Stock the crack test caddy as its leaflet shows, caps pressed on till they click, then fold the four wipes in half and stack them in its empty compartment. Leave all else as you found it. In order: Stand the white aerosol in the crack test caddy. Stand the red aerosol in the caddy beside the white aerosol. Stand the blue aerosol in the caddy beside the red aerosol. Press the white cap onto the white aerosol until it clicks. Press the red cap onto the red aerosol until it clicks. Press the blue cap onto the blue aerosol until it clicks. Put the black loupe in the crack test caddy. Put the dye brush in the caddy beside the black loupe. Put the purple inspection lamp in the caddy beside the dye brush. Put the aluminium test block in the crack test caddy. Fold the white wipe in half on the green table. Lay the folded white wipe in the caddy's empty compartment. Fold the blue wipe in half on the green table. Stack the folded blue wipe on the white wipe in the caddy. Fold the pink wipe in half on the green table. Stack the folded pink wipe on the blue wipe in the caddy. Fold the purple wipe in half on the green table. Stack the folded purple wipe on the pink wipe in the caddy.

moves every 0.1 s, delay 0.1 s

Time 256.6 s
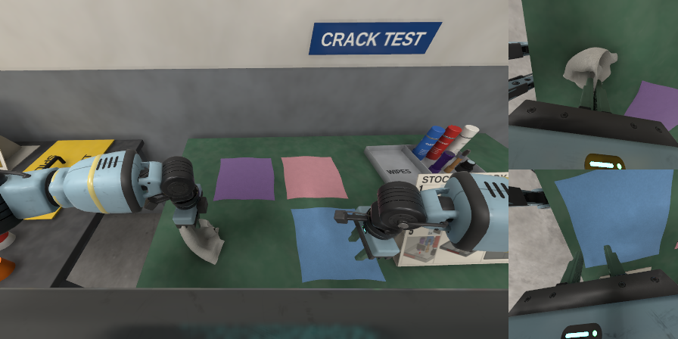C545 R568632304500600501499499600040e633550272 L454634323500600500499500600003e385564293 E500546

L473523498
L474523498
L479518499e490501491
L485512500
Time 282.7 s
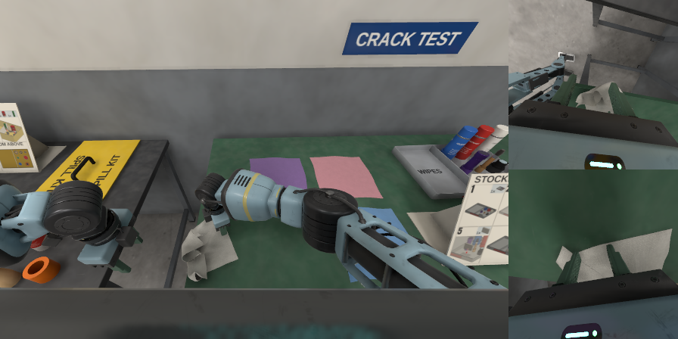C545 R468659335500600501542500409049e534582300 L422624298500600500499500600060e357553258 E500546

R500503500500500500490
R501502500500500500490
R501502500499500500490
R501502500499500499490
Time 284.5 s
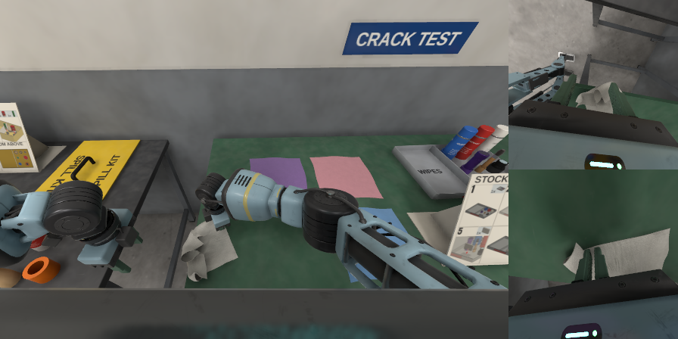C545 R468659335499600500542501409007e534582300 L422624297500600500499500600060e357553258 E500546

R501502500500500500540
R501502500500500500540
R501502499499500500540
R501502499499500499538
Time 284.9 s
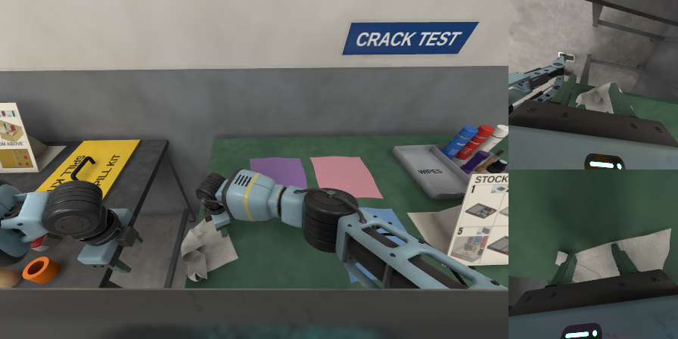C545 R468659335500600501542501409072e534582300 L422624297500600500499500600060e357553258 E500546

hold
R500502499500500500500
hold
hold
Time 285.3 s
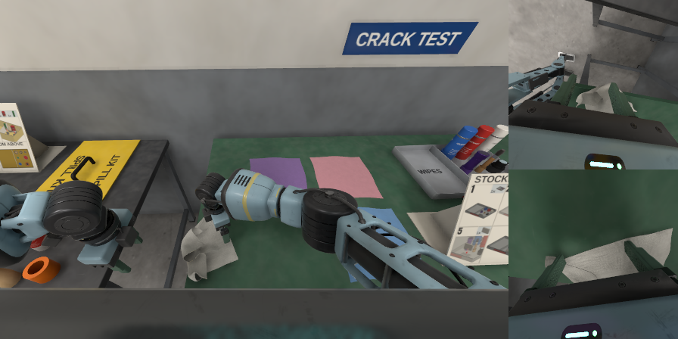C545 R468659335500600500542500409109e534581300 L422624298500600500499500600060e357553258 E500546

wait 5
R500501500
R501496500
R501491500500500500490
R500489500500500500480
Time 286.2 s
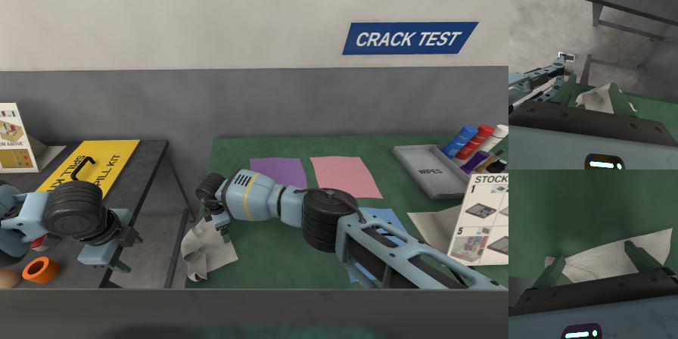C545 R469658334500600500542500409110e534581300 L422624297500600500499500600060e357553258 E500546

R500490500
hold
hold
R499500499
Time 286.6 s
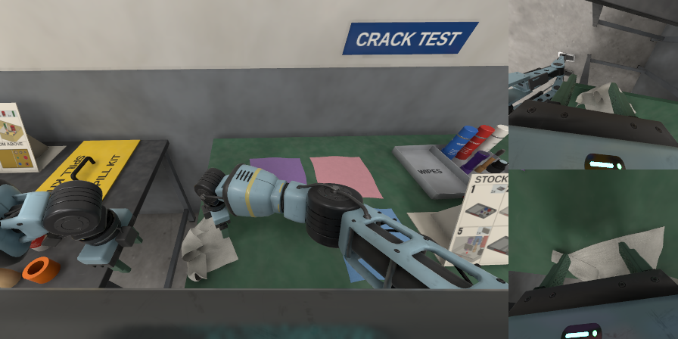C545 R469654335500600500542500409090e536580301 L422624298500600500499500600060e357553258 E500546

R499500499500500500480
hold
hold
hold
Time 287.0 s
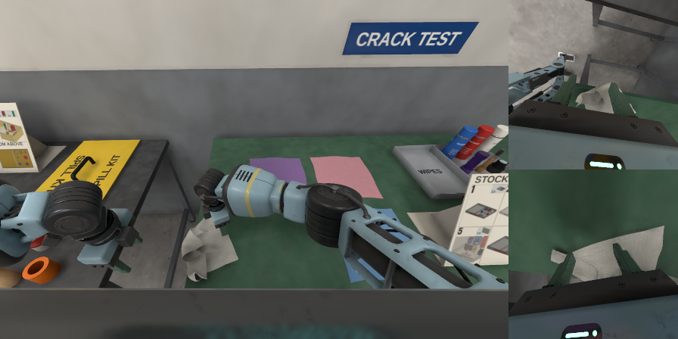C545 R469654334500600500542500409070e535580301 L422624297500600500499500600060e357553258 E500546

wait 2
R501505499500498500491
R501509499500496500488
R501510499500496500500
R500508500
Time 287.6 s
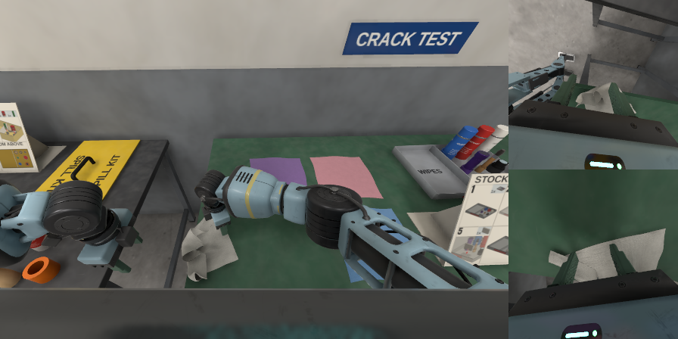C545 R469656334500600500544500410059e535581301 L422624297500600500499500600060e357553258 E500546

R500507500
R500505500
R500503500
hold
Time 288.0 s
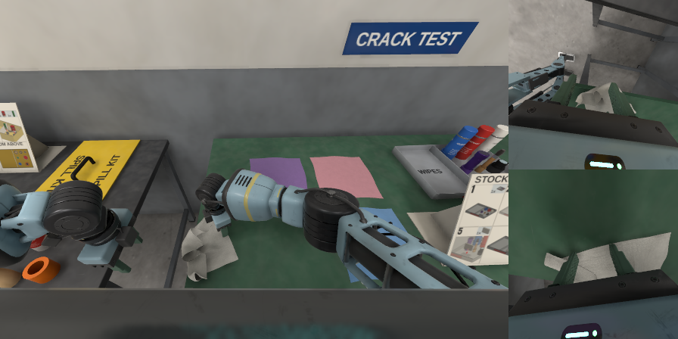C545 R469659334500600500546500411058e534582300 L422624298500600500499500600060e357553258 E500546

hold
R500503500500500500490
R500503500500500500490
R501502501501500500490
